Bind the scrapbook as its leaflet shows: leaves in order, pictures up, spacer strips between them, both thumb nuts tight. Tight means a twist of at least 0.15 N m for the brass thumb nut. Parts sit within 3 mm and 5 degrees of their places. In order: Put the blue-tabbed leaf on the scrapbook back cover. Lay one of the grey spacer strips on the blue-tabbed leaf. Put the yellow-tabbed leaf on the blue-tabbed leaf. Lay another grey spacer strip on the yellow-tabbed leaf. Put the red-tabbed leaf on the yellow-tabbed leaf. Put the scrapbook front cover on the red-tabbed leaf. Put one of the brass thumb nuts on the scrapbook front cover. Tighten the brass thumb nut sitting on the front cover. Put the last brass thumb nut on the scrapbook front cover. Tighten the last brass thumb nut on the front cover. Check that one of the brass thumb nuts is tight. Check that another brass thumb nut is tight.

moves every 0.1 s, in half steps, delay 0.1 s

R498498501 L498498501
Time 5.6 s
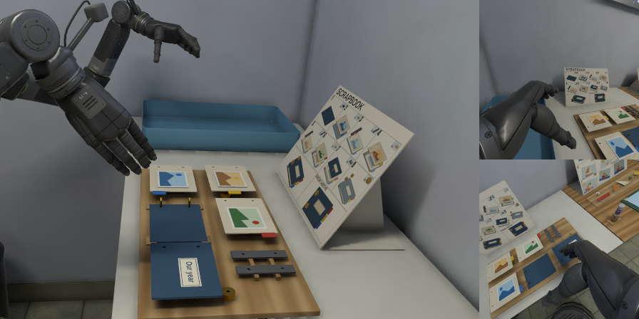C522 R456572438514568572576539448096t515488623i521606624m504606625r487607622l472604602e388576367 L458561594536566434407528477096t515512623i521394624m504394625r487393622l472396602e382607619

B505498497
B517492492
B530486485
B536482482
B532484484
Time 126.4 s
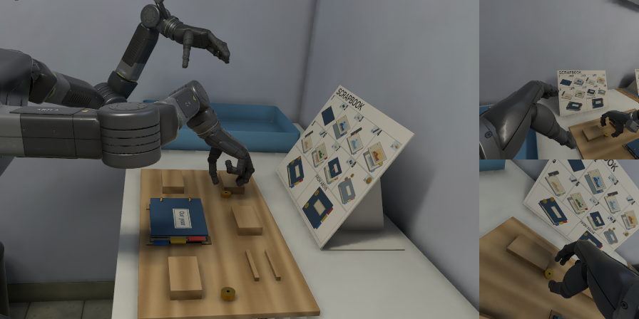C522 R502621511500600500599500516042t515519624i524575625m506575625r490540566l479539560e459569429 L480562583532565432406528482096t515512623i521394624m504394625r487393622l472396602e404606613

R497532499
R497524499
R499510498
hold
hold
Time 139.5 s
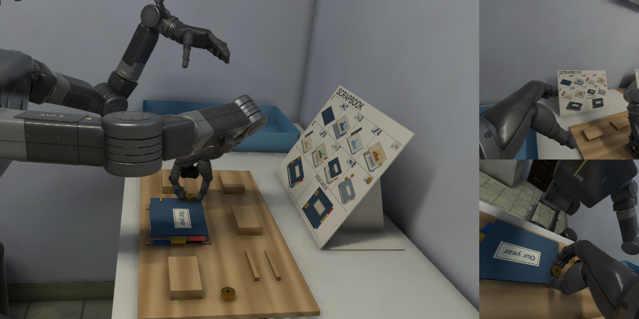C522 R481622492500600501400500509023t515528624i523565625m506565626r490540566l478539559e460572433 L480562583532565432406528482096t515512623i521394624m504394625r487393622l472396602e404606613

Rt500504500
Rt500503499i500499499m500498498
Rt500508497i499498498m500495497r500501498l501500498
R499500498500508500500t501513496i499495498m500493497r500500497
R499498496500530500500t501512497l501501497e498496477
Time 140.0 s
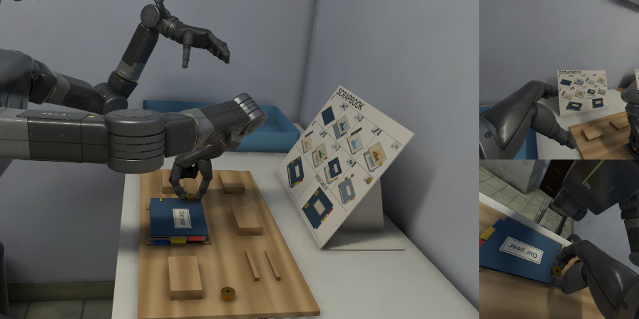C522 R481622491500600500400500507018t515530624i523563625m506563625r490540564l479539558e460572434 L480562583532565432406528482096t515512623i521394624m504394625r487393622l472396602e404606613

R499498496499558498500r500500497
R499498496499588498500r500500497l501501498
R499498496502610499500l500500498e479498397
R499498496503618501500m499492497r500500497l500500498
R499498496500616500500e465482400
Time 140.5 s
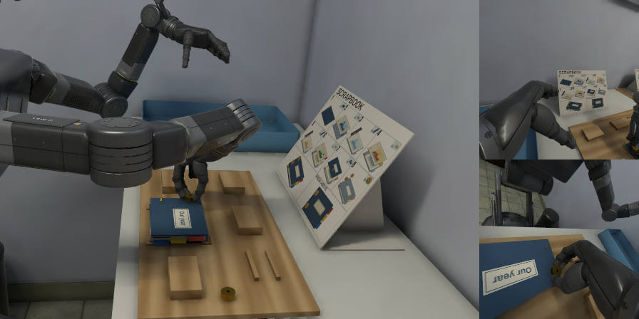C522 R481622491501600499434501575017t515531624i524563625m506563626r490540560l479540554e456571413 L480561583532565432406528482096t515512623i521394624m504394625r487393622l472396602e404606613

R499498498500616500500r500501497l500501498
R497498499502610499500e463456430
R497498499504596499500e467440454
R497498499502580499500m500493497r500501498l500501498
R497498499500572500500
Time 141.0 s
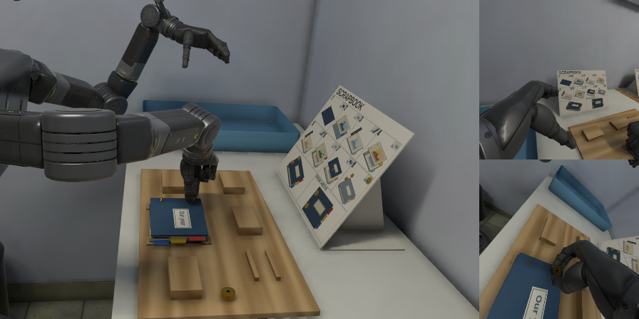C522 R481623491500600499517501599017t515530624i524562625m506562625r490541557l478541552e447559399 L480561583532565432406528482096t515512623i521394624m504394625r487393622l472396602e404606613

R498498501500570500500
R497498499501568502500t502511497r500502499e493460509
R497498499501568502500e502492506
R497498499500572500500e513512512
R498498501500584500500
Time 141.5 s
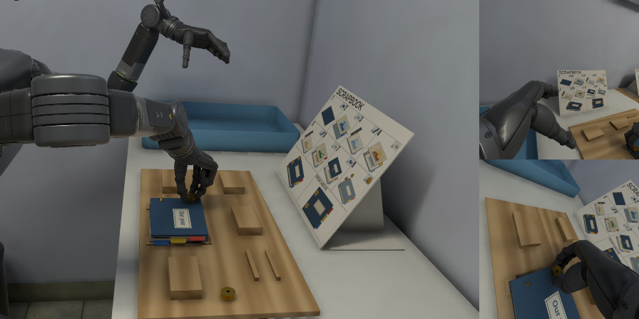C522 R481623491499600499571501571017t515530624i524562625m506562625r490543556l478542551e446553400 L480562583532566432406528482096t515512623i521394624m504394625r487393622l472396602e404606613

R498498501500590500500e522488550
R498498501500602500500
R501500502500612500500e530478598
R501500502498618501500
R500498500498620501500
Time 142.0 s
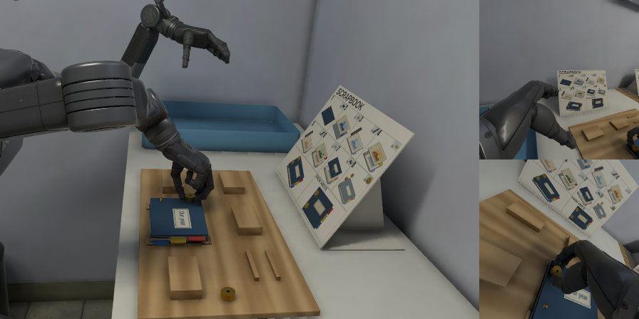C522 R481622491499600501599501488017t515530624i523562625m506562625r490543556l478542551e452549419 L480561583532566432406528482096t515512623i521394624m504394625r487393622l472396602e404606613

R500500500498620501500e521508609
R500500500498620501500
R497500499499618503500e511520585
R497500499499616503500e502508578
R497500499499598503500e497500565
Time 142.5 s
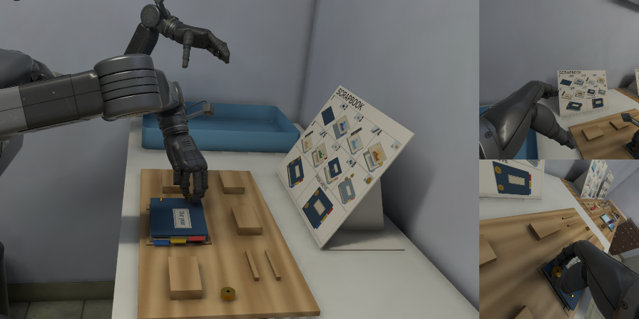C522 R482623491500600501539501408017t514530624i523561625m506562625r490543556l478542551e456551442 L480561583532566432406528482096t515512623i521394624m504394625r487393622l472396602e404606613

R498498501499570503500t503510497i500498499m500495498e496498542
R498500501501520502500t501504499i500499500m500498499
R498500501501472502500t500499500i499500500m500499500
R497498499501428502500t500498500i500501500m500501500e494478470
R497498499501398502500t500498500i500502500
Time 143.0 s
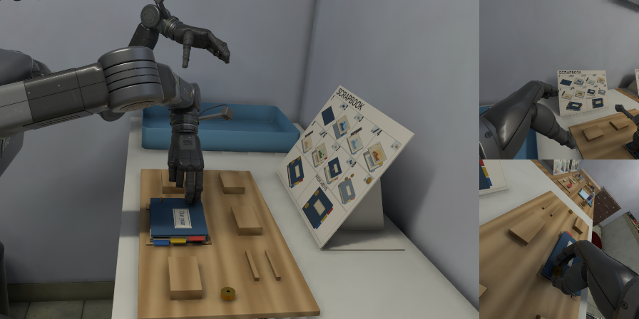C522 R482623492500600500535500406020t514528624i523563625m506564625r490543556l478542551e455548444 L480562583532566432406528482096t515512623i521394624m504394625r487393622l472396602e404606613

R496498499502386499500t500497500i500502500m500502500
R496498499502384499500t500495500i500505500m500506500r500499501l500500501e489480421
R497496499502384499500t500496500i500505500m500507499r500498504l500499504
R497496497500384500500t501498500i500505500l501497504e483498402
R497498497500384500500m500501500r500498506l500499504
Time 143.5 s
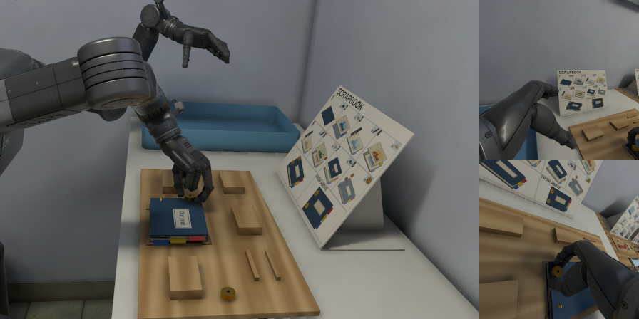C522 R481623492499600500598501482032t514523624i523569625m506571625r490541559l478540554e452544423 L480562583532565432406528482096t515512623i521394624m504394625r487393622l472396602e404606613

R499498496501384497500r500500504l500500502e475520392
R501498496502396499500r500500504l500500502
R499498496502406499500r500500502e475504441
R499498498502416499500r500500502l501500502
R501496497502426499500r500500502
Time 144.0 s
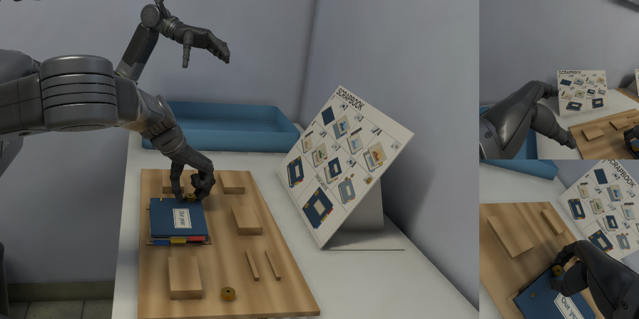C522 R481623492500600499574501567032t515523624i523570625m506570625r490541564l478540557e445547403 L480561583532565432406528482096t515512623i521394624m504394625r487393622l472396602e404606613

R501498497500432500500l500500502
R503496497500434500500r500499501e505544479
R501498497502432499500e514580478
R499500496502426499500
R499500496500422500500l501499501
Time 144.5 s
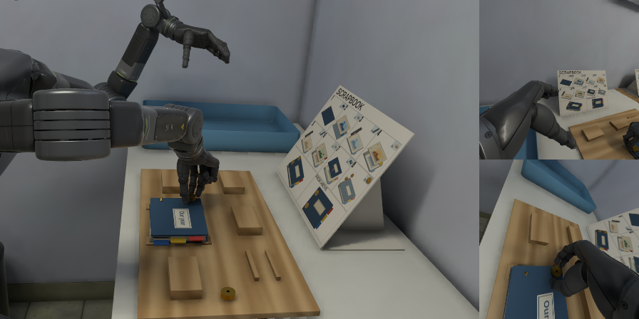C522 R481623491500600499522501598032t515523624i523570625m506570625r490540566l478540559e447560398 L480562583532566432406528482096t515512623i521394624m504394625r487393622l472396602e404606613

R499496498500414500500
R497498499500404500500
R497500499502394499500
R499498498502386499500e538526591
R500498500499382498500
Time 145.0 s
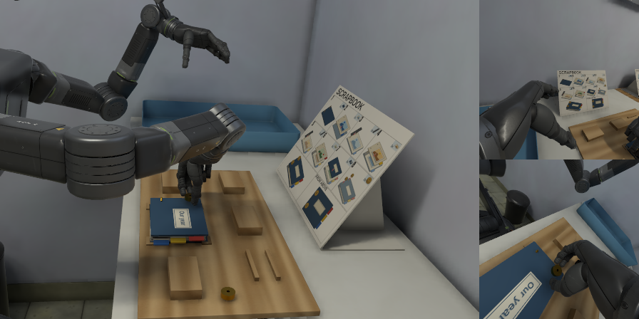C522 R481623491500600500439500579032t515523624i523570625m506570625r490540566l479539560e455572411 L480562583532566432406528482096t515512623i521394624m504394625r487393622l472396602e404606613

R498498501499382498500e529502615
R497500499499392498500t500504500i501497500m500495500
R499498498499414498500t500510500i501491500
R499498498497444499500t500506500m500495500
R499498496497474499500i500496500m500495500
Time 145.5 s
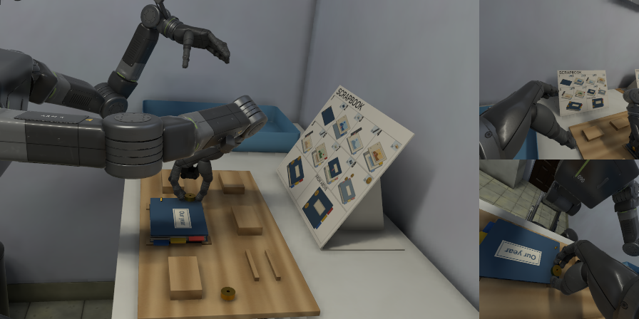C522 R481623491500600501400500509020t515530624i524564625m506565625r490540566l479539560e460573433 L480562583532565432406528482096t515512623i521394624m504394625r487393622l472396602e404606613

Rt500498500i499501500m500495500
Rt500503499i499499499m500499499
Rt501508498i499496499m500498498r500500498l500500498
R499498498500502500500t501506499i500497500m500499499r500500497l501500497
R499498498500520500500e497494484
R499498498500546500500t500505499i499496499m500497499r500500497l501500497
